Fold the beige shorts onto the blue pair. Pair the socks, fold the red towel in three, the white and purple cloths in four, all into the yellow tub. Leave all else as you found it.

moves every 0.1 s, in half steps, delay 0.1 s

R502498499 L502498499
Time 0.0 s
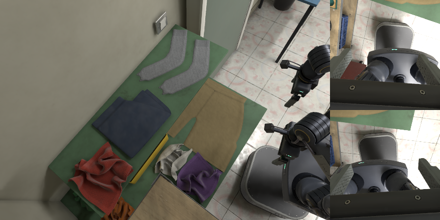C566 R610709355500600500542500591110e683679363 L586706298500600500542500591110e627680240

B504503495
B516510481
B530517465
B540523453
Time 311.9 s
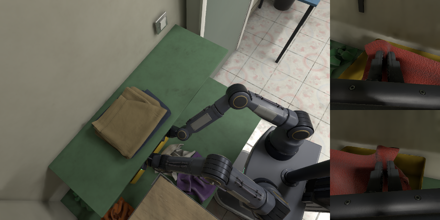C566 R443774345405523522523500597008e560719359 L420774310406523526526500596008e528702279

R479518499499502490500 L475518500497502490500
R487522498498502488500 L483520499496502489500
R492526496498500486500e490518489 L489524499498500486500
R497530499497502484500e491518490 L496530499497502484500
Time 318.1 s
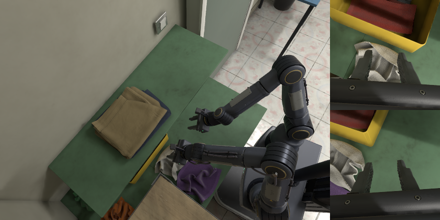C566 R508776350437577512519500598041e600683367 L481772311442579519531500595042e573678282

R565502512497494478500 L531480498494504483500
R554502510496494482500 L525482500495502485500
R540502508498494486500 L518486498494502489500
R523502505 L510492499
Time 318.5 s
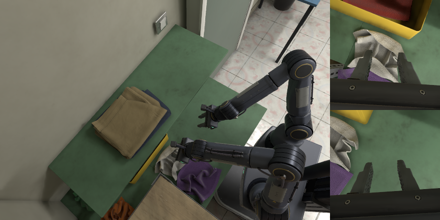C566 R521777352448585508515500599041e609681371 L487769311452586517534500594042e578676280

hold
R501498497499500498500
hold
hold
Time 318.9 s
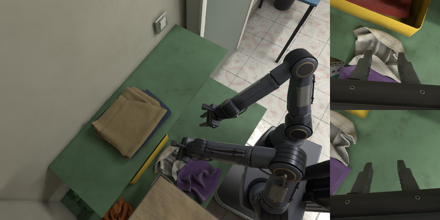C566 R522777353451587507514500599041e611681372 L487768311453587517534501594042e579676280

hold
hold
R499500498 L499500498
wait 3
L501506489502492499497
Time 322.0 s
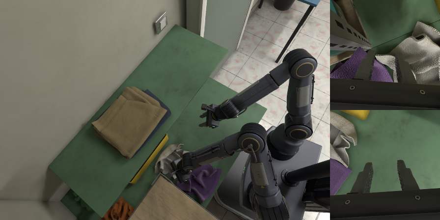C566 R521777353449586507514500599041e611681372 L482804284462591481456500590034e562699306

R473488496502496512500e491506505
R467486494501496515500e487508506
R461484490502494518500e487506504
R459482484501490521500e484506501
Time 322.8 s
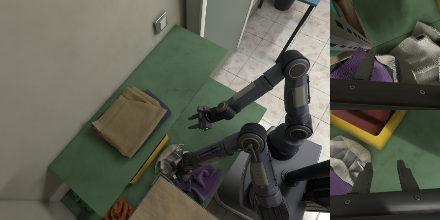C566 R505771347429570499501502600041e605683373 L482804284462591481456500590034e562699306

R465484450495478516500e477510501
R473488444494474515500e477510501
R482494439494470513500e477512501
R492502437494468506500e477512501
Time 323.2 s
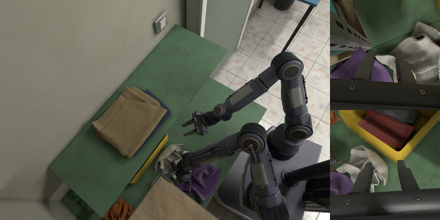C566 R498768336423561483483506598041e601685373 L482804284462591481456500590034e562699306

R501508439494468502500e477512501
R509516442497470497500
R516526446499468492500
R522534453503468489500e475516502
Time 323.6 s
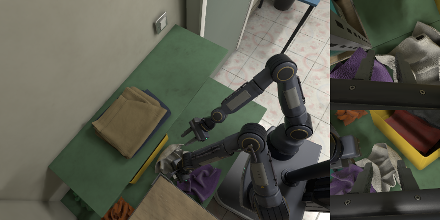C566 R498771323430561463460509591041e596687372 L482804284462591481456500590034e562699306

R529540461506472485500e477514501
R533544472509476482500e477514499
R534546483511478482500e479512499
R534548493515480482500e480514496
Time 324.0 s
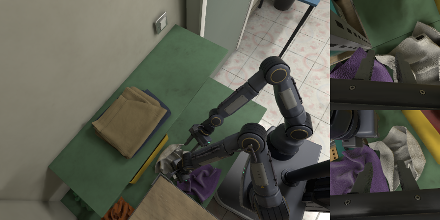C566 R505780316446570454444511582041e591690372 L482804284462591481456500590034e562699306

R530546503517484482500e480512498
R528544510518486484500e480512498
R524540515518490486500e482510497
R519536521521492487500e484512497
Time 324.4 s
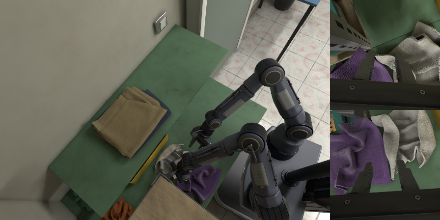C566 R511790317461582458436509576041e587693372 L482804284462591481456500590034e562699306

R516530522520494489500e486510496
R514526523518498490500e488508495
R511522522516498493500e489508497
R506518519513498494500e491508499
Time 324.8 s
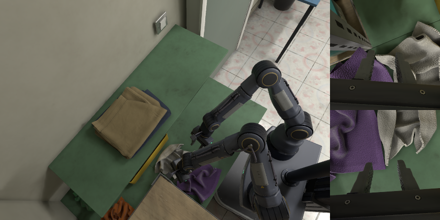C566 R514797322470590469434504575041e584695371 L482804284462591481456500590034e562699306

R505512515510500497500e493506498
R503506510508500498500e496504499
R504502505
hold
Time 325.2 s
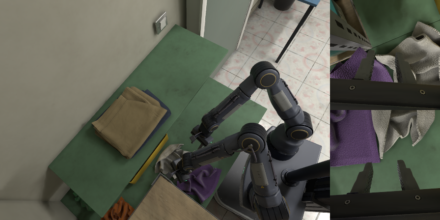C566 R514800325472593475433500574041e583696371 L482804284462591481456500590034e562699306

R502500499
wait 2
R501500497 L503500503501504497500
R499500496 L506500506504510492500
R498502494500502500500 L510500511505518488500
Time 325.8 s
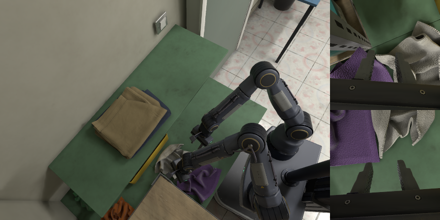C566 R514800325472593475433500574041e583696371 L482804284462591482457500590034e562698305

R498504494 L513500515505522484500
R500504494 L514500517507524483500
R498504494500502500497 L511502515505524484500
R498504494500504500497 L511502513505524484500
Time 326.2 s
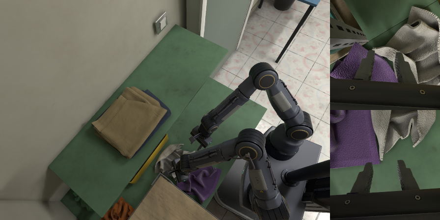C566 R514801324472593475434500575041e582696370 L484804287471595491471500596034e557693297

R499504496 L510502511503526482500
R498504494 L507502508503526482500
R498504494501502502500 L506502504501524485500
R498504494 L503502503501524485500
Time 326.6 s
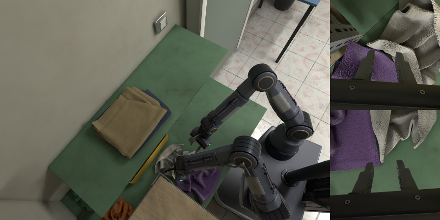C566 R513802323472593475435501576038e581697368 L486805290482598498490500600034e551691291

R498504494500502500500 L503502503501526483500
R499506496 L501502502499528484500
R499504496502502499500 L499502503499528484500e473514496
R499504496502502499500 L499502503497528484500
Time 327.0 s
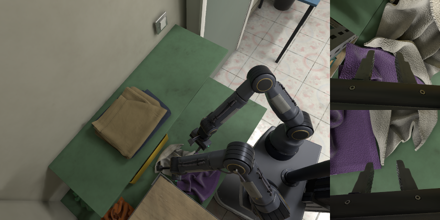C566 R512804322471593476436500577038e579697367 L486806290494600500510500600034e545692286

R498504494500502500500 L498502501498528486500
R499504496500502500500 L497504499498528486500
R499504496502504499497 L497504499496528487500
R498506494502504499497 L497504499494526487500
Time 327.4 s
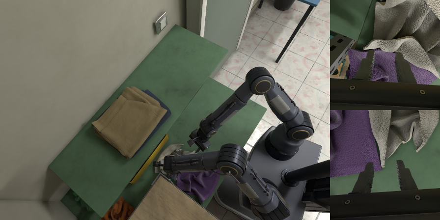C566 R512805321471593477437500578038e578697365 L485807291505600498531500595034e540695286

R498508492 L499504496494522487500
R498510494500502500500 L498506494494522489500
R496510495499504498500 L496510489495520491500
R496514493501506497500 L491514480495518491500
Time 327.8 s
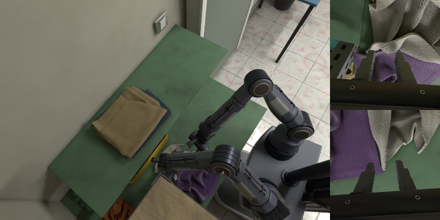C566 R511807320471593478439500579035e576698363 L484808290514599492548500588034e536699286

R496518493502508499500 L486518471495514491500
R496518493502506499500 L486518471496510493500
R496512495502504499497 L491512478497508497500
R499506496 L496506489
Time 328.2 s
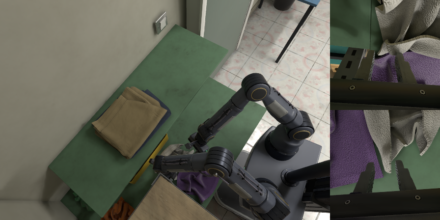C566 R509810319472594480443500582035e573699359 L482812285519597487557500582034e530704286

R502502499500502500500 L501500496
L502498499500500500500
hold
hold
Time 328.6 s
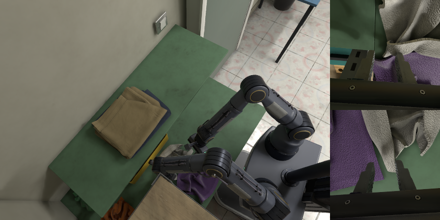C566 R509812318472594481444500583035e572700357 L481813283519597486559500581034e529705285

hold
hold
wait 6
R497500503500498500510 L501492502
R493502504500496500519 L501486504499500498500
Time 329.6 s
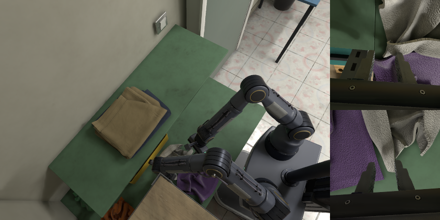C566 R509812318472594481444500583032e572700357 L481813283519597486559500581034e529705285

R493506504500496500500 L503482503497500499500
R492510502500496500500 L504484501497500499497
R496514501 L504490499497500497500
R500516500500498500500 L505498496
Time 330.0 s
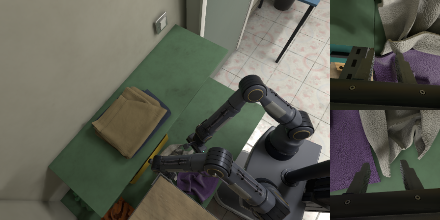C566 R507813319472594480442500581051e571702359 L481810284520597485559500581034e530704285

R500518500 L510504491499500496500
R502518499 L513504487
R502516499 L510506486497500499500
R502512499 L507506489497500499500
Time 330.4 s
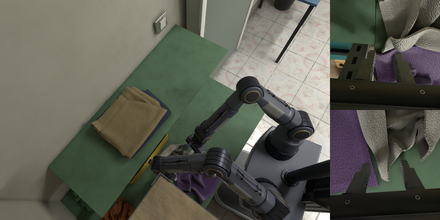C566 R507817319473594480441500581051e569705359 L482810282523596484559500581031e530704285

R502506499 L506504494
hold
hold
hold
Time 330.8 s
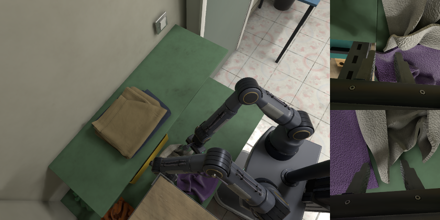C566 R507819319473594480441500581051e568706358 L483811281524596483559500581031e530705285

L501502502
L501506502
L501510504
L501512504
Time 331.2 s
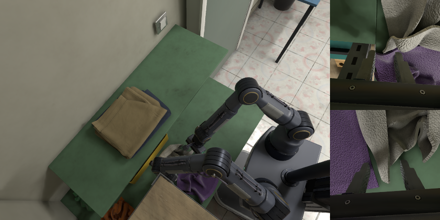C566 R507819319473594480441500581051e568706358 L483812281524596483559500581031e529705285

L499514503
L499516503
L501516502e493516511
L501514502e495516510
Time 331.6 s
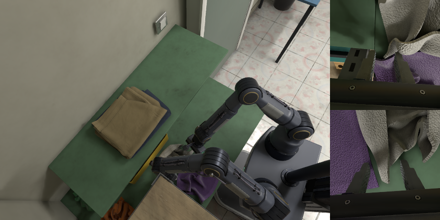C566 R507819319473594480441500581051e568706358 L483816282524596483559500581031e528708286

L501512502
L500510500
hold
hold
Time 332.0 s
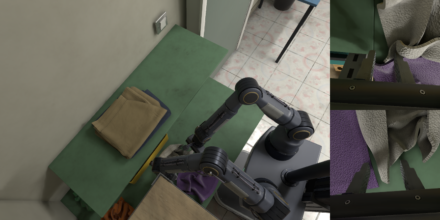C566 R507819319473594480441500581051e568706358 L482819282524596483559500581031e527710287

hold
R502498499500500500487 L503498501500500500492
R502498499500500500475 L503498501500500500484
R503500497 L505498503
R505500496500500500462 L506498504500500500478
L506498504
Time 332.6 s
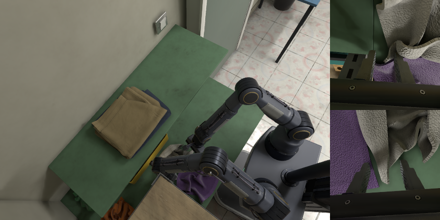C566 R507819319473594480441500581044e568706358 L482819282524596483559500581030e527710288

R503498497501500502471 L506498504500500500492
R503498497 L506498504
R503498497 L503498503501500502495
R504498499 L503500501
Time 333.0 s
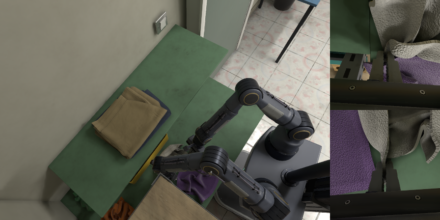C566 R507819318472594480441500581004e568705357 L483819283524596483559500581005e528710288

L503500501500500500500
hold
L502498499
hold
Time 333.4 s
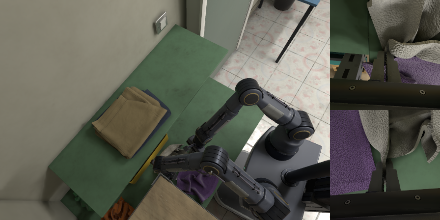C566 R507819318472594480441500581004e568705357 L483819283524596483559500581002e528710288

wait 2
R503496501 L503494503501500502500
R506492504 L504490505503500503500
R509486510499498498500 L505486509504502505500
R511480513 L507482515505502509500
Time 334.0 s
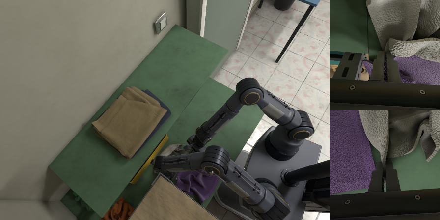C566 R508818319472594480441500581004e569704357 L484817284522596484559500581002e528708288

R509476516502498499500 L508478518508504510500
R511476515502498499500 L507476516508506510500
R510472518502496499500 L508472518508508510500
R511470522504496499500 L511470522510510511500
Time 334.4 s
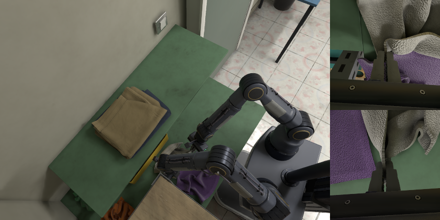C566 R510813322474594481440500580004e572702361 L485813288515598488562500579002e533703287

R512468523504496501500 L512468523511514513500
R514466525506496500500 L512464525511518515500
R513464527507494502500 L513462527511522515500
R513464527508494504500 L515464527509524514500
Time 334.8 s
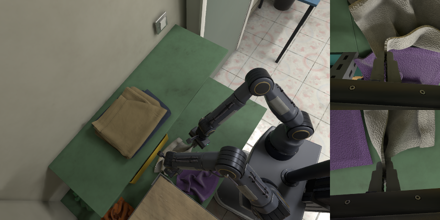C566 R512806327474595483437497578004e577697364 L487806293503600495570501571002e540694284

R514462529508494504500 L515464527508526512500
R516462529508494504500 L516462529508526510500
R518464528509494503500 L517462526503526510500
R518464528509494503500 L518462528501528508500e532478496
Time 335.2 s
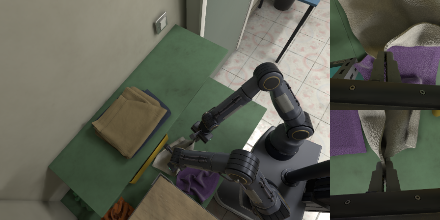C566 R515798334472595487434491575004e585692366 L490798299494600501582504557002e547687279

R518462528509494503500 L518462528501530508500e532480494
R518460530508494504500 L518460528501532510500
R518460530508494504500 L518460528500534513500
R521460531509494503500 L520460529500534513500
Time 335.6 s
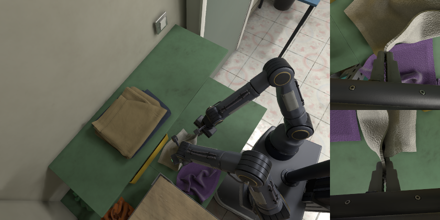C566 R519790340470595492431484571004e593687368 L493790305487599504593510536002e554682277

R521462531510494505500 L521462531500534513500
R521464531510494505500 L519464532500534513500
R521464533508496506500 L521464533499534511500
R519464534508496506500 L521464533499534511500
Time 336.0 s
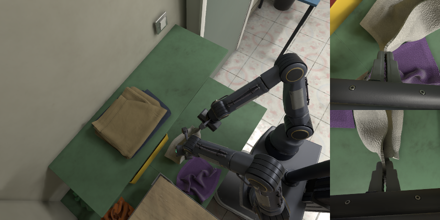C566 R523782347467594497429477567004e602683369 L497782312480598508597519512002e560678273

R522464535508494506500 L522464535497536511500
R522462535510492505500 L522464535495536512500
R523464537508494506500 L522464535495532512500
R525466538508494506500 L525464538496532514500
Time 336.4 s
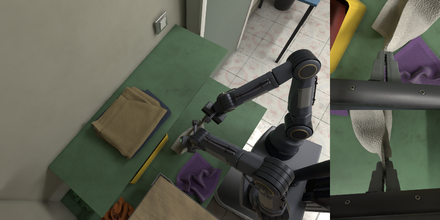C566 R527774355463593502427470562004e612679370 L502774320474596512595527486002e565675269

R525470538508494506500 L525470538496532514500
R525470538508496506500 L525472538496530514500e522496503
R525476538506498506500 L525476538497526511500e523498507
R526478542506500506500 L526480540497524511500e520498510
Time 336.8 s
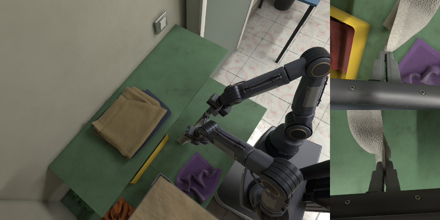C566 R532768364459591505427464558004e623677370 L507768329468593515586536464002e570674269

R526482542508500504500 L526484540495520512500
R526486542508500504500 L526486540495516512500
R522490535505500503500 L522490535497512509500
R516492524505500503500 L516492524498508507500
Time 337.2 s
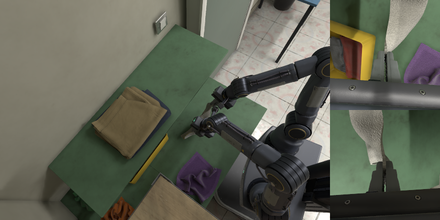C566 R538765373456589509428459556003e632676369 L512765338462591517577541452002e575674272

R510496511 L509496510
hold
hold
L499498498500502500500
